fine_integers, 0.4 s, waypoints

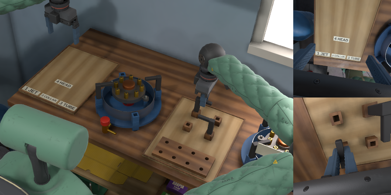R 680 -224 90, 0 0 -100, -100 -2 0, 11. L 606 329 222, 0 0 -100, -5 -100 0, 110. Camera -453 -546 1188, 65 32 -69, 47 -88 4
68043,-22365,8957,-22383,22031,-21,1135,60590,32914,22182,31371,-800,40,11000

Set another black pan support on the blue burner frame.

68049,-22313,10981,-22376,22021,-21,32,60589,32907,22188,31371,-802,42,11000
